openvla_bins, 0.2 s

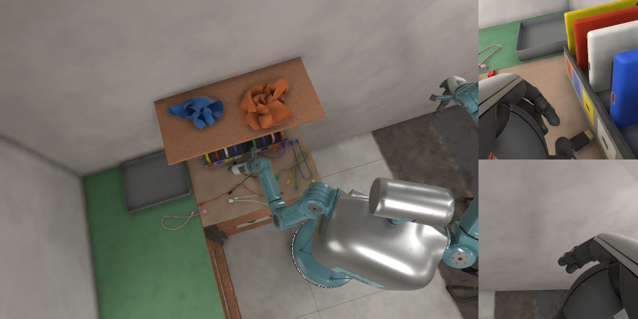R 685 -203 1067, 9 33 94, 39 -88 27, 96, tips 15 -12 123, 21 106 124, 4 106 125. L -16 31 1715, -14 -14 98, 90 -43 6, 9, tips 17 -30 106, 18 -64 108, 6 -44 74. Base. Camera 1653, -9 -33 -94

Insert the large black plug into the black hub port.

128 128 128 128 128 128 255 128 128 128 128 128 128 128 128 128 125 125 144 128 128 128 23 128 128 128 128 128 128 128 128 128 128 128 128
